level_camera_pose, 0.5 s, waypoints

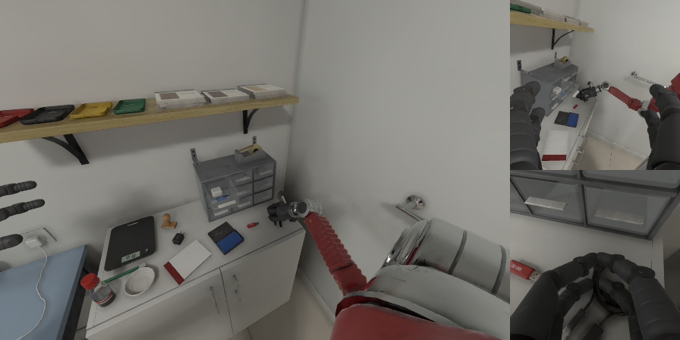R 79 645 615, -53 64 56, 72 0 69, 0, tips 18 -2 147, 18 8 148, -18 11 147, -18 -10 147. L -362 201 196, 75 14 65, 66 -25 -71, 126, tips 18 74 147, 18 -74 147, -18 -74 147, -18 74 147. Camera 673, 0 55 84, 100 0 0
R520661404447564556572500569000t500500500i500500500m500500500r500500500 L409550299575514565566475429126t500500500i500500500m500500500r500500500

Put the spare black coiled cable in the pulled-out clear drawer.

R520654404444564552570503572000t500517490i500475486m500474487r500525487
